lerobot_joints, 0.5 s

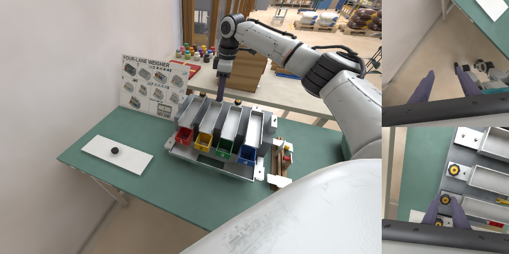R joints 85 47 -74 63 82 -99 147, 566 -399 988, 0 0 -100, -74 67 0, 29. L joints 129 78 -103 125 111 -105 49, 320 335 1091, 0 0 -100, 1 -100 0, 61. Torso joints 390. Base. Head -27 46. Camera 141 -37 1359, 61 -32 -72, -46 -89 0
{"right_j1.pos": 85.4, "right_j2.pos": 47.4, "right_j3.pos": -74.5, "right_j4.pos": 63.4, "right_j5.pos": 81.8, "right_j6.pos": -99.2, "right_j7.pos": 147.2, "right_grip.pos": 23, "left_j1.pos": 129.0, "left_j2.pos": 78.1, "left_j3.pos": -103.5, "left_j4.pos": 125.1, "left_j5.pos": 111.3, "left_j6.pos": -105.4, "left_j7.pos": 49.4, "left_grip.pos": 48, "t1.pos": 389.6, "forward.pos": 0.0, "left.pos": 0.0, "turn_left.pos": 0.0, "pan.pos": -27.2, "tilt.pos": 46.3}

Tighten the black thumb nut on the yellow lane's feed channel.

{"right_j1.pos": 85.3, "right_j2.pos": 47.4, "right_j3.pos": -74.5, "right_j4.pos": 63.3, "right_j5.pos": 81.8, "right_j6.pos": -99.2, "right_j7.pos": 147.8, "right_grip.pos": 33, "left_j1.pos": 129.0, "left_j2.pos": 78.1, "left_j3.pos": -103.5, "left_j4.pos": 125.1, "left_j5.pos": 111.3, "left_j6.pos": -105.4, "left_j7.pos": 49.4, "left_grip.pos": 48, "t1.pos": 389.6, "forward.pos": 0.0, "left.pos": 0.0, "turn_left.pos": 0.0, "pan.pos": -27.2, "tilt.pos": 46.3}
